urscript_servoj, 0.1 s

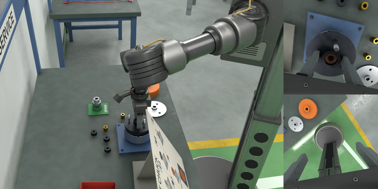R joints 116 14 -71 143 -83 34 -135, 300 -101 410, 0 0 -100, 0 -100 0, 110. L joints 87 53 -118 120 -64 -16 -1, 392 350 101, 0 0 -100, 42 -91 0, 51. Torso joints 892. Base. Camera 130 1256 957, 21 -76 -61, -96 -29 3
servoj([2.0172, 0.2452, -1.2419, 2.4941, -1.4511, 0.5994, -2.3527]) # right
rq_move(0) # right
servoj([1.5157, 0.9269, -2.0516, 2.0982, -1.1239, -0.2831, -0.0183]) # left
rq_move(137) # left
set_torso([0.892])
set_base([0.000, 0.000, 0.0000])

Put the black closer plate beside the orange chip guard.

rq_move(230) # left
